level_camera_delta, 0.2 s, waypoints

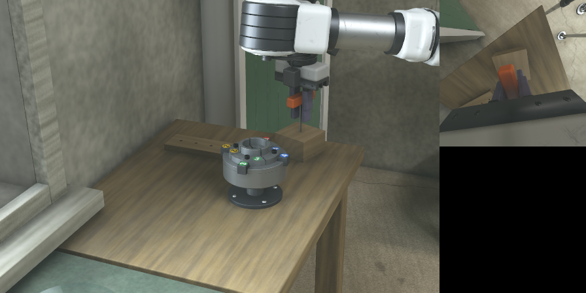R 161 595 1417, 0 100 0, 73 0 -68, 19. Base. Camera 687, -1 43 90, 100 3 0

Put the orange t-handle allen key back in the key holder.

R500507500500500500481 B500500500
